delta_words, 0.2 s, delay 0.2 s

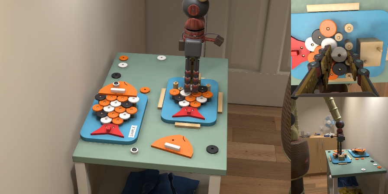R 143 821 1341, 0 100 0, 15 0 99, 34. Base. Camera 1669, -1 55 84, 100 2 0

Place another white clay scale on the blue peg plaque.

R down 1 open 15 B500500500
